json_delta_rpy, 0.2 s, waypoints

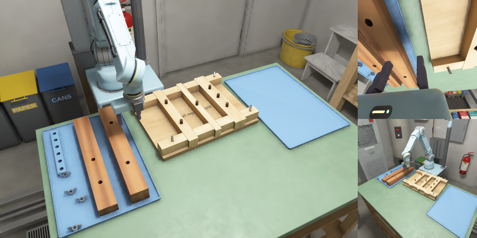R 498 -13 119, 0 1 -100, 0 100 1, 55. Base. Camera 1234 -187 821, -66 30 -69, 41 91 0

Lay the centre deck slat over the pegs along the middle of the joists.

{"arm": {"position": {"x": 13.9, "y": -50.3, "z": -0.2}, "rotation": {"roll": -0.7, "pitch": -0.3, "yaw": 0.0}, "grip": 0.81}, "base": {"forward": 0.0, "left": 0.1, "turn_left": 0.0}}
